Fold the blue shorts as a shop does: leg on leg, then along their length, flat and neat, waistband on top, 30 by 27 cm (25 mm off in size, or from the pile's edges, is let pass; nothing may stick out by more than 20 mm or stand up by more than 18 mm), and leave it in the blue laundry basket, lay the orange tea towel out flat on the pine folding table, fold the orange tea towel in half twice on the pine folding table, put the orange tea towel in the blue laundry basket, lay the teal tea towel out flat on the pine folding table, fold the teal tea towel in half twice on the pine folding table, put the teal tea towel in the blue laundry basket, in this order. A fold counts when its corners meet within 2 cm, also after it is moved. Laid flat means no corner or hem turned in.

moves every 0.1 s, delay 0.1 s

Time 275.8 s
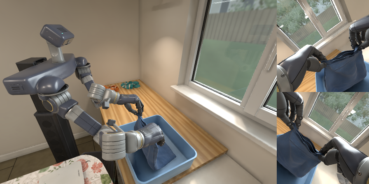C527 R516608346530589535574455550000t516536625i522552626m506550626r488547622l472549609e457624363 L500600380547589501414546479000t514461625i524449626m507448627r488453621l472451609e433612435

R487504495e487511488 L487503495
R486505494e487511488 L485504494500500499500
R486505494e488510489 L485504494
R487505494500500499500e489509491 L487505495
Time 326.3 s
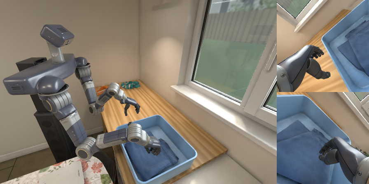C527 R520664375500600500587500550004t515538624i521556626m504556626r487556621l472559609e432647366 L489642432499600500407500463070t514496624i521411626m504411625r488410622l472408608e417643453

R530501513502498495500 L518509481500502500500
R530503514502498496500 L519510479
R529503514503497496500 L519512480500502499500
R526504513503497495500 L519514483
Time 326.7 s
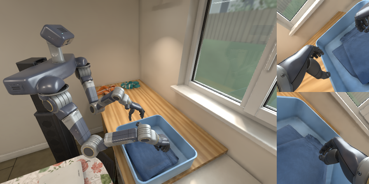C527 R534665380505600504584493553004t515538624i521556626m504556626r487556621l472559609e440642366 L497646423499600501406499465070t515496624i521411626m504411625r488410622l472408608e420639450

R521504510502497495500 L516515486499502499500
R515504508502498496500 L512516490
R510505506502499497500 L509518493500501499500
R507506505501500497500 L507522495500502499500
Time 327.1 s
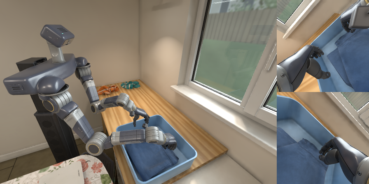C527 R544667384511599508582487556004t515538624i521556626m504556626r487556621l472559609e444639367 L504653417500600500405500468070t515496624i521411626m504411625r488410622l472408608e422638450

R505507504501500497500 L505526496
R504509503501500498500 L504529498500501499500
R503510502501500498500 L503531499500502499500
R501509502501500498500 L502531500
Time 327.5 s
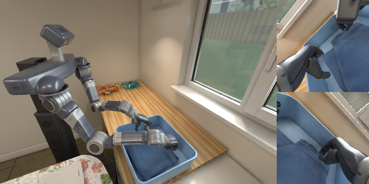C527 R547671385514599509581483556004t515538624i521556626m504556626r487556621l472559609e444639368 L507666415501600501405501470070t515496624i521411626m504411625r488410622l472408608e421640452

R499506502 L501519500
L499505501500500499500
hold
hold
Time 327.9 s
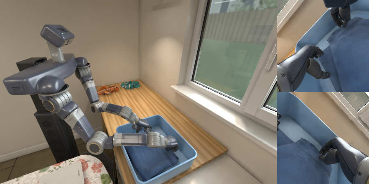C527 R547673386515598510581481556004t515538624i521556626m504556626r487556621l472559609e443640368 L508673415501600501404502471070t515496624i521411626m504411625r488410622l472408608e420641453

hold
hold
R499501501 L499502501
R500505501 L499507501
R500509501 L499511501
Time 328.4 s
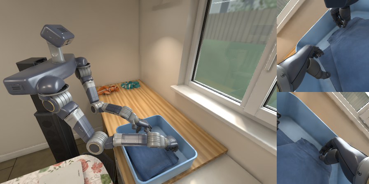C527 R547674386515598510581482556004t515538624i521556626m504556626r487556621l472559609e444640369 L508673415502600501404502471070t515496624i521411626m504411625r488410622l472408608e420641453

R500509501 L499512501
R499509501 L499512501
R500509501 L499512501
R500508501 L499509500
